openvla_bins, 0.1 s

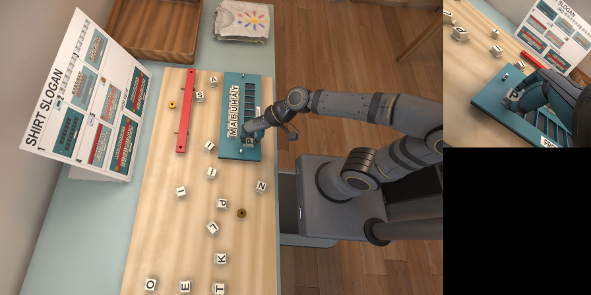R 90 -20 763, -8 56 83, -100 -9 -4, 13, tips 13 21 105, 13 55 106, 5 38 54. Base. Camera 739, 7 -37 -93

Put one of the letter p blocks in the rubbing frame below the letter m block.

128 127 126 128 128 128 51 128 127 128 128 130 128 128 128 128 128 128 128
